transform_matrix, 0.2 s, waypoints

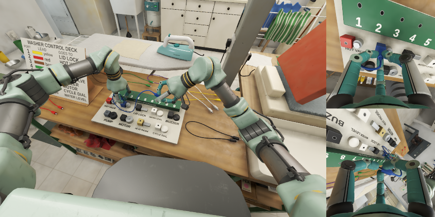R 501 78 975, 0 71 -71, 0 71 71, 12, tips 0 -13 132, 12 7 132, -13 7 132. L 554 283 888, 0 0 -100, 58 -82 0, 7, tips 0 11 146, 10 -7 145, -8 -6 145. Base. Camera 101 10 1408, 62 7 -78, 12 -99 0
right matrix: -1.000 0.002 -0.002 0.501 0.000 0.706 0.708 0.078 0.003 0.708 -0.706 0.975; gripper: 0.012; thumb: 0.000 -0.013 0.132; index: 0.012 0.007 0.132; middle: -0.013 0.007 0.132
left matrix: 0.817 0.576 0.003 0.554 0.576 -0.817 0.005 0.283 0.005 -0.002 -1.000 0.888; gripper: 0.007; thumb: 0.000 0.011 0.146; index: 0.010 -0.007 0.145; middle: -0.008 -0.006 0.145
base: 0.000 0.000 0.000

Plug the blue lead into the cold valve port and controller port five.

right matrix: -1.000 0.003 -0.003 0.502 0.000 0.706 0.708 0.078 0.004 0.708 -0.706 0.975; gripper: 0.000; thumb: 0.000 -0.010 0.129; index: 0.004 0.004 0.127; middle: -0.005 0.003 0.127
left matrix: 0.818 0.576 0.000 0.554 0.576 -0.818 0.005 0.283 0.003 -0.004 -1.000 0.876; gripper: 0.021; thumb: -0.002 -0.014 0.130; index: -0.021 0.015 0.115; middle: 0.016 0.008 0.127
